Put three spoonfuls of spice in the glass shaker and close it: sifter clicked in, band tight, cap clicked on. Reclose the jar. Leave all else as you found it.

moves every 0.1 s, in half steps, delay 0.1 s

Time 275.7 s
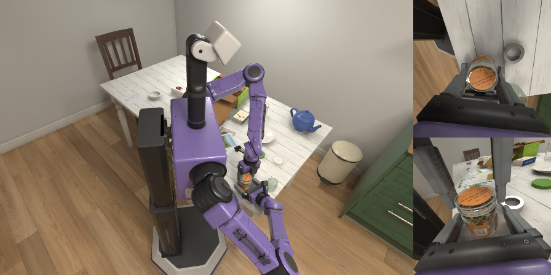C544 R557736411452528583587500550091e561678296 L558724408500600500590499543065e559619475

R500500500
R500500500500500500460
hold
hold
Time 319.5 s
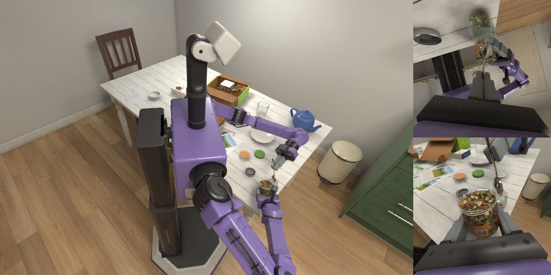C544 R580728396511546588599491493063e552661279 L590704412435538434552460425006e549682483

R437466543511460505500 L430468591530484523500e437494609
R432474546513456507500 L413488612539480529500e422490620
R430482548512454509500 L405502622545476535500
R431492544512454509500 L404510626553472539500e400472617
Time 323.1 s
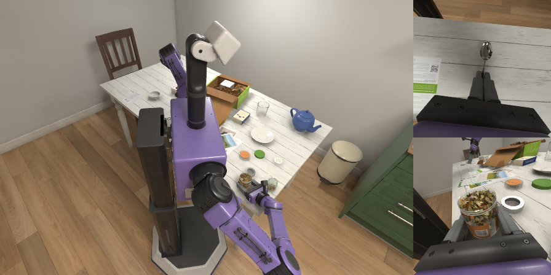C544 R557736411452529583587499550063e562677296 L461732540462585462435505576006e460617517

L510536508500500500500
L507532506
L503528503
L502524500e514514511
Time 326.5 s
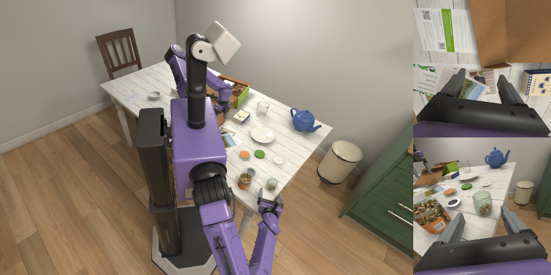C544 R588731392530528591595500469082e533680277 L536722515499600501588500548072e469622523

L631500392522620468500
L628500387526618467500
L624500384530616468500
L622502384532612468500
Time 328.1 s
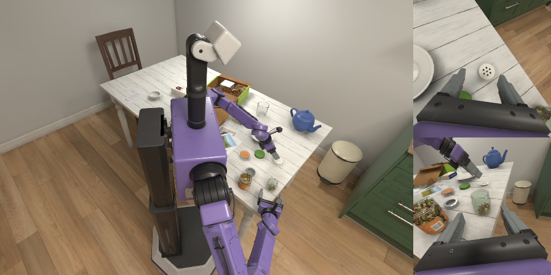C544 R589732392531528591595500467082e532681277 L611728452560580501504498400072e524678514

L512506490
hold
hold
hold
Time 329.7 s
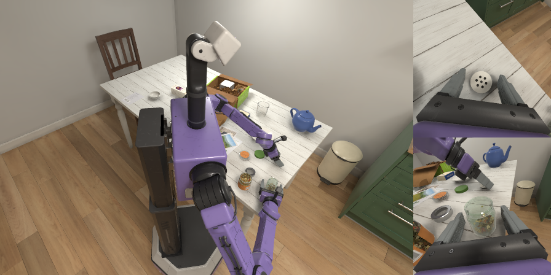C544 R594736409531528591595500467082e542690289 L617738451562579500500500400072e525683510

hold
R500500500500500500460 L500500500500500502462
hold
hold
hold
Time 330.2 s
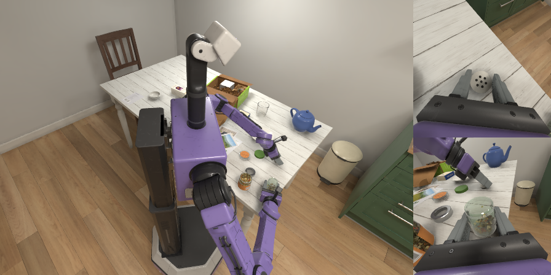C544 R594736409531528591595500467053e542690289 L617738451561579500500500400046e526683510

hold
hold
hold
hold
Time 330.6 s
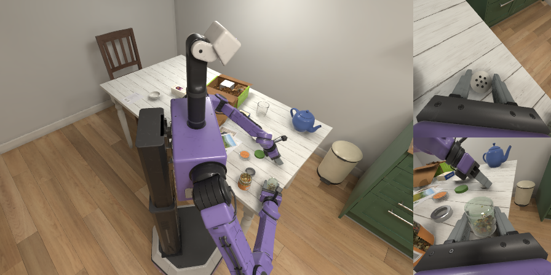C544 R594736409531528591595500467053e542690289 L617738451561579500500500400046e526683510

L500486500
L499470496
L489448477500506500500
L476432450500516500500
L464428416500526500500e517488498
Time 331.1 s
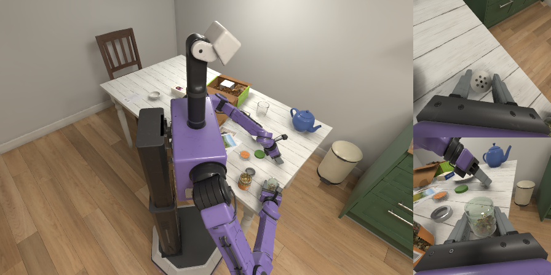C544 R594736409531528591595500467053e542690289 L617733449561579499499500400046e527680511

L451432391500536500500e523494489
L445440373500544500500e529500482
L438446365500548500500e534500477
L435452360500550500500e540502468
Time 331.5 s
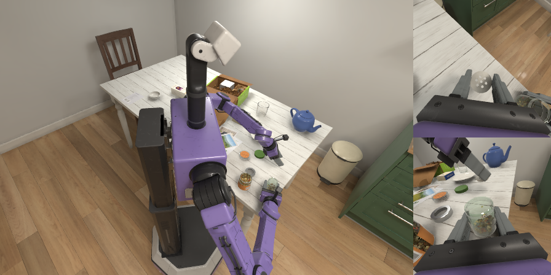C544 R594736409531528591595500467053e542690289 L609723433560579488480500402046e531680509

L435460362500548500500
L437474369500542500500
L444494383500534500500
L459512417500522500500
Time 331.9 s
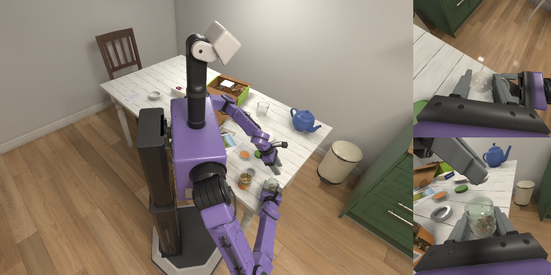C544 R594736409531528591595500467053e542690289 L599717412556579474457501410046e537680503

L476526452
L490524479
L495516493
hold
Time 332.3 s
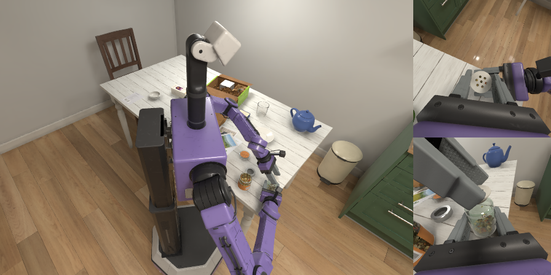C544 R594736409531528591595500467053e542690289 L595720404554579470451501413046e539682499

hold
hold
L502504500500502502500
L504510501499502504500
L504514501
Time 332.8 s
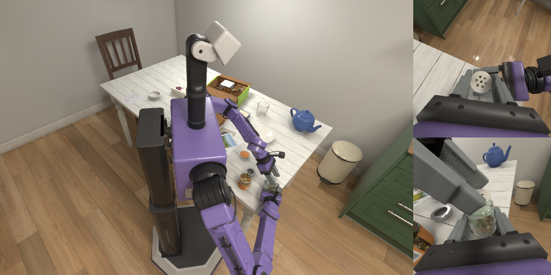C544 R594736409531528591595500467053e542690289 L595721404553579470451500413046e539683499

L502516502
L500512500500500502500
hold
hold
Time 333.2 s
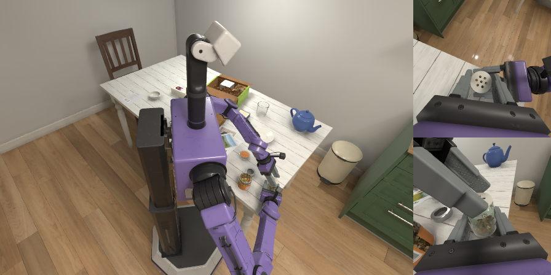C544 R594736409531528591595500467053e542690289 L596723404552580469450499413046e538683499

hold
L500500500498500500510
L500500500498500500509
hold
L500500500
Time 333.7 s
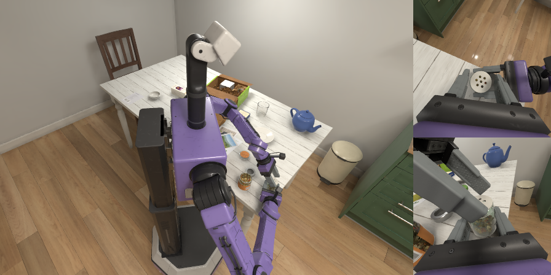C544 R594736409531528591595500467053e542690289 L596723404552580469450499413055e538683499

L500496500
L500488500
L500484500e502498498
L500486500e500500498
hold
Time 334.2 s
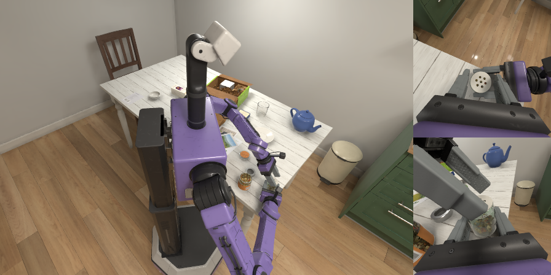C544 R594736409531528591595500467053e542690289 L596722404552580469450499413055e538683499

hold
hold
hold
L500500500500500500460
L500500500500500500460
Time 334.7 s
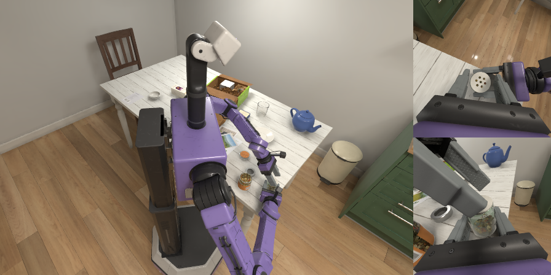C544 R594736409531528591595500467053e542690289 L596721404552580469450499413055e538683499

L500500500500500500468
hold
L500502502
L500506502
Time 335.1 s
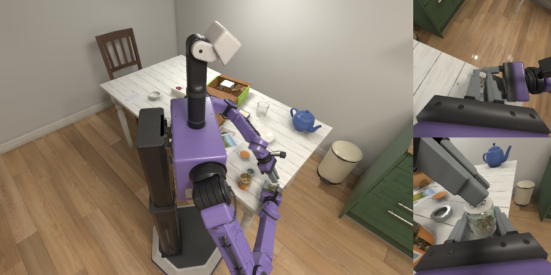C544 R594736409531528591595500467053e542690289 L596721404552580469450499413014e538683499

L500512502
L500516500
L500518500
L500518500
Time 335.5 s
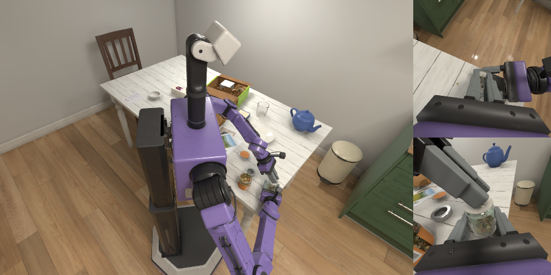C544 R594736409531528591595501467053e542690289 L596723404552579469450499413014e538684499

L500520500
hold
hold
hold
L500504500
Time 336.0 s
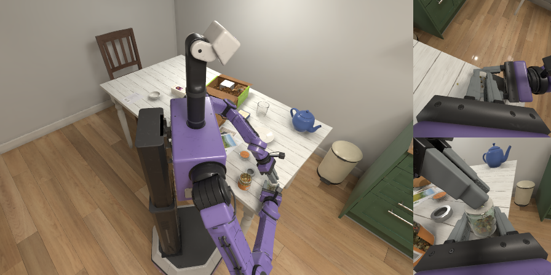C544 R594736409531528591595500467053e542690289 L596723404553579469450499413014e537684500

L498490502501498506500
L490476510495486513500
L477464521488468524500
L461472536481444539500
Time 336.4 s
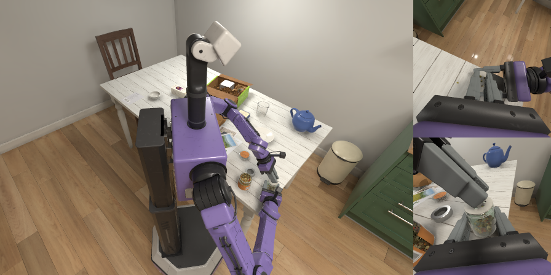C544 R594736409531528591595500468053e542690289 L595721405550581470455495411014e538683500

L450492548476422552500e484508507
L445510553474404560500e479518503
L445520553476394562540e480524498
L445524551481390559540e485522495
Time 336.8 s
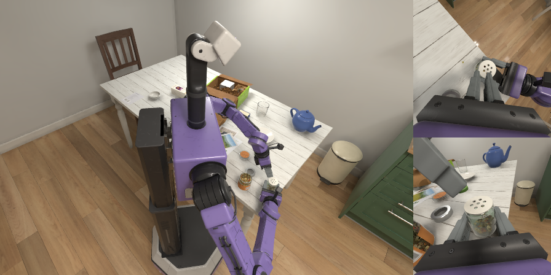C544 R594736409531528591595500467053e542690289 L587720412537590478502476403035e535684501

L448526550485386558540e488522491
L448526550492384554527e490520492
L446528549497382551500e490518492
L445528553504384546500e487516495
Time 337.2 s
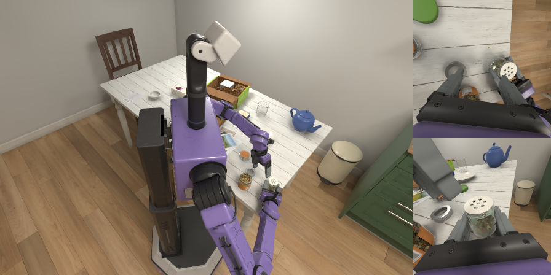C544 R594736409531528591595500467053e542690289 L579724420519598489563479425081e533688500

L443530553507390543500
L450526548509410533500
L459522538509434525500
L476512525507460514500
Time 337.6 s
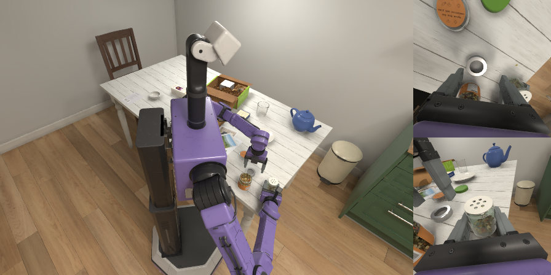C544 R594736409531528591595500467053e542690289 L571728428503600498594496467081e530690501

hold
L495502505
hold
hold
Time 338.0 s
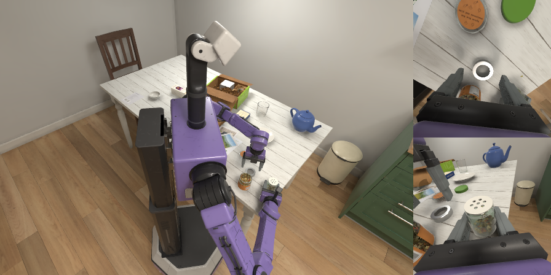C544 R594736409531528591595500467053e542690289 L570729429500600500597500475081e529690501

hold
L500512498
L501524496
L501542496
L503552497
L500552498
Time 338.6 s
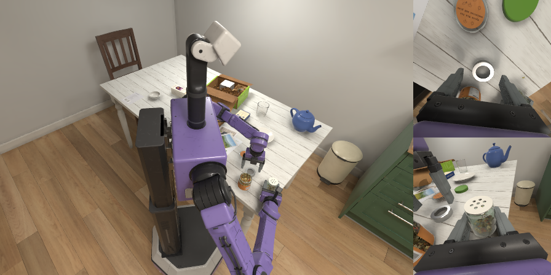C544 R594736409531528591595500467053e542690289 L570733429500600500597500475081e528692500

L500544498
L498530500
L500516500
hold
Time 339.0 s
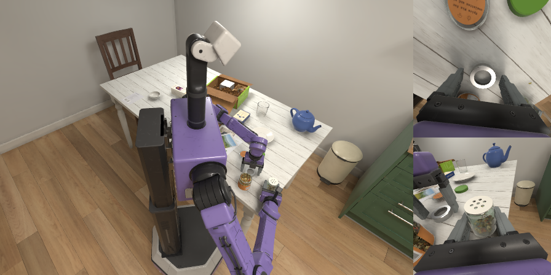C544 R594736409531528591595500467053e542690289 L570739428500600500597500475081e526694499

hold
hold
L500500500500500500462
hold
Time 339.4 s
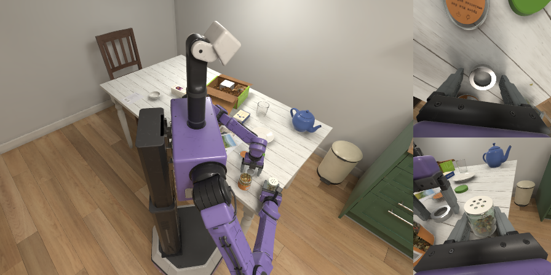C544 R594736409531528591595500467053e542690289 L570740428500600500597500475081e526694499

hold
hold
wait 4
L500484500
L500466500500496500500
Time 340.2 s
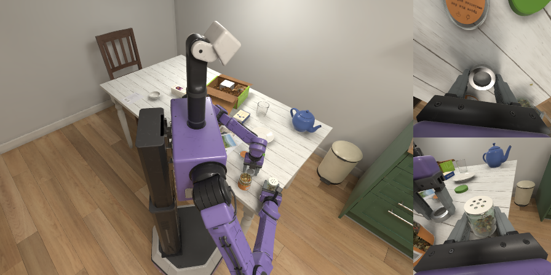C544 R594736409531528591595500467053e542690289 L570740428500600500597500475055e526694499

L503432497500472500500
L508406492500442500500
L521390480500408500500
L532390466500384500500e568476462
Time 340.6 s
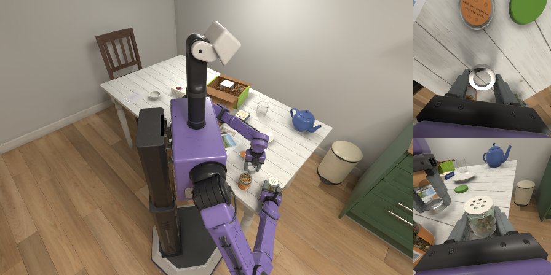C544 R594736409531528591595500467053e542690289 L571728428500600500600500498055e530691499

L550408450500368500500e578472444
L564432436500362500500e578480425
L577460423500360500500
L582484416500362500500
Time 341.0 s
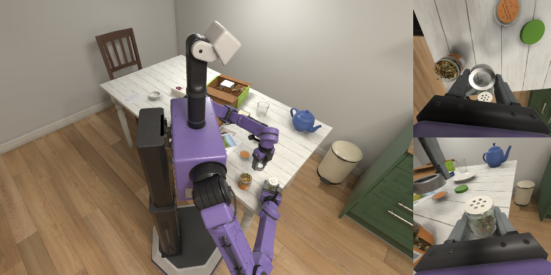C544 R594736409531528591595500467053e542690289 L580715419500600501577500564055e542688489

L583508414498372500500
L577528421498390498500
L554542444498422498500
L532546468500454498500
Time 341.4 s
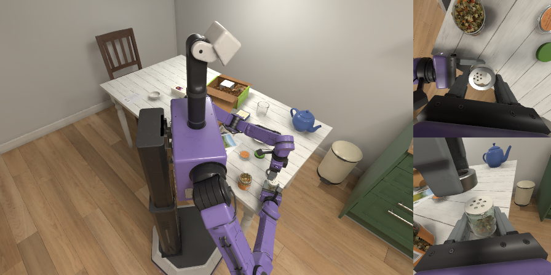C544 R594736409531528591595500467053e542690289 L592718407499600500525500597055e547691471

L513536489
L505522497e483520484
Le490512492
hold
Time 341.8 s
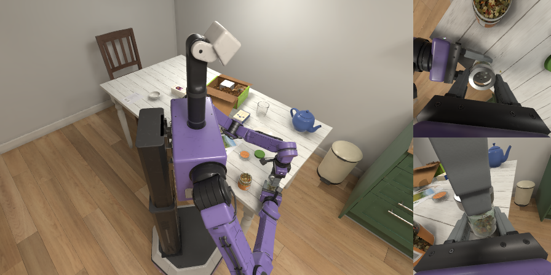C544 R594736409531528591595500467053e542690289 L593722405500600500516500599055e544695467

hold
hold
L500504500500488500500
L502508500500478502500
L502514500500472502500
